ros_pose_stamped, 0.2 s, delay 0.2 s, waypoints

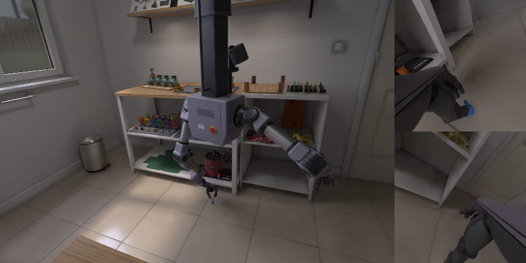R 354 -517 366, 0 0 -100, 100 0 0, 96, tips 15 -12 123, 26 105 124, 5 106 125, -16 106 122, -40 102 103. L 156 178 62, -11 -29 -95, -93 37 0, 25, tips 15 -28 124, 22 -69 125, 5 -67 125, -11 -40 65, -27 -38 59. Base. Camera -911 -742 1206, 66 65 -37, 68 -73 -6
right_pose: {position: {x: 0.3542, y: -0.5173, z: 0.3656}, orientation: {x: 0.707, y: 0.707, z: 0.000, w: 0.000}}
right_gripper: {position: 0.0960}
right_thumb: {thumb_x: 0.0150, thumb_y: -0.0121, thumb_z: 0.1231}
right_index: {index_x: 0.0259, index_y: 0.1054, index_z: 0.1244}
right_middle: {middle_x: 0.0050, middle_y: 0.1063, middle_z: 0.1253}
right_ring: {ring_x: -0.0161, ring_y: 0.1062, ring_z: 0.1217}
right_little: {little_x: -0.0397, little_y: 0.1020, little_z: 0.1032}
left_pose: {position: {x: 0.1559, y: 0.1778, z: 0.0620}, orientation: {x: 0.556, y: -0.816, z: 0.090, w: 0.130}}
left_gripper: {position: 0.0254}
left_thumb: {thumb_x: 0.0150, thumb_y: -0.0276, thumb_z: 0.1242}
left_index: {index_x: 0.0225, index_y: -0.0690, index_z: 0.1252}
left_middle: {middle_x: 0.0050, middle_y: -0.0670, middle_z: 0.1250}
left_ring: {ring_x: -0.0113, ring_y: -0.0402, ring_z: 0.0655}
left_little: {little_x: -0.0271, little_y: -0.0377, little_z: 0.0589}
base: {forward: 0.0000, left: 0.0000, turn_left: 0.000}

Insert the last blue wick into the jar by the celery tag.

right_pose: {position: {x: 0.3537, y: -0.5173, z: 0.3654}, orientation: {x: 0.707, y: 0.707, z: 0.000, w: 0.000}}
left_pose: {position: {x: 0.1535, y: 0.1732, z: 0.0464}, orientation: {x: 0.552, y: -0.819, z: 0.087, w: 0.130}}
left_gripper: {position: 0.0281}
left_thumb: {thumb_x: 0.0148, thumb_y: -0.0249, thumb_z: 0.1245}
left_index: {index_x: 0.0225, index_y: -0.0684, index_z: 0.1253}
left_middle: {middle_x: 0.0050, middle_y: -0.0682, middle_z: 0.1253}
left_ring: {ring_x: -0.0113, ring_y: -0.0402, ring_z: 0.0667}
left_little: {little_x: -0.0271, little_y: -0.0377, little_z: 0.0602}
base: {forward: 0.0001, left: 0.0005, turn_left: 0.000}
